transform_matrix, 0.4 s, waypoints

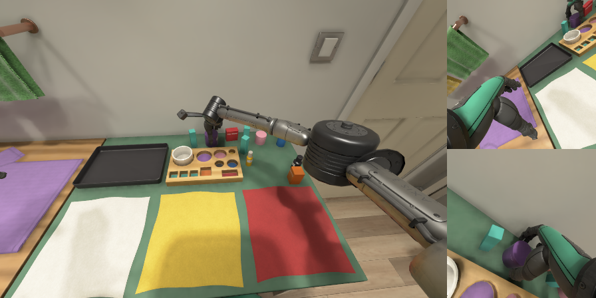R 700 -4 832, 5 0 -100, 100 1 5, 69, tips 15 5 125, 24 88 126, 6 89 125, -10 40 66, -22 39 60. L 330 432 1009, -1 1 -100, -100 0 1, 96, tips 15 12 123, 21 -106 124, 4 -106 125, -13 -107 122, -28 -104 102. Base. Head -5 36. Camera 149 -7 1282, 71 -7 -70, -9 -100 1
right matrix: -0.011 0.999 0.048 0.700 1.000 0.011 -0.002 -0.004 -0.002 0.048 -0.999 0.832; gripper: 0.069; thumb: 0.015 0.005 0.125; index: 0.024 0.088 0.126; middle: 0.006 0.089 0.125; ring: -0.010 0.040 0.066; little: -0.022 0.039 0.060
left matrix: -0.001 -1.000 -0.007 0.330 -1.000 0.001 0.009 0.432 -0.009 0.007 -1.000 1.009; gripper: 0.096; thumb: 0.015 0.012 0.123; index: 0.021 -0.106 0.124; middle: 0.004 -0.106 0.125; ring: -0.013 -0.107 0.122; little: -0.028 -0.104 0.102
base: 0.000 0.000 0.000
head: -0.087 0.630

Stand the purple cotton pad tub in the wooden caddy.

right matrix: -0.010 0.999 0.048 0.699 1.000 0.010 -0.002 -0.005 -0.002 0.048 -0.999 0.833; gripper: 0.056; thumb: 0.015 0.010 0.125; index: 0.024 0.081 0.126; middle: 0.006 0.080 0.125; little: -0.021 0.039 0.060
left matrix: 0.001 -1.000 -0.001 0.331 -1.000 -0.001 0.000 0.431 0.000 0.001 -1.000 1.010
head: -0.085 0.614
